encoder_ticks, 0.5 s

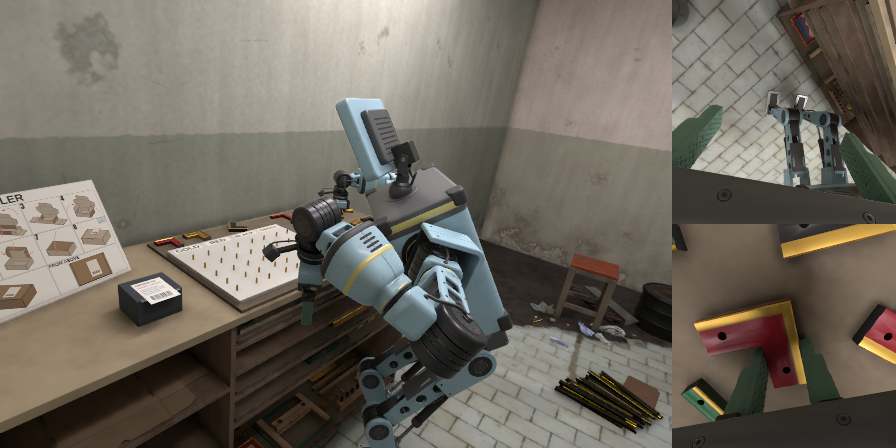R joints 115 113 -84 124 -88 89 4, 280 -542 888, 0 0 -100, 12 -99 0, 30. L joints 132 84 -72 118 -62 105 -138, 371 382 1043, 1 -26 -97, 0 -97 26, 110. Torso joints 353. Base. Camera 367 1129 1486, -5 -94 -34, -99 1 11
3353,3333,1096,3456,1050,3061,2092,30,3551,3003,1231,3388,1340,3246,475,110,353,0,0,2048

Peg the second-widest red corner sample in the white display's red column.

3361,3216,1240,3463,1124,3191,2231,1,3551,3002,1231,3387,1340,3246,475,110,353,0,0,2048
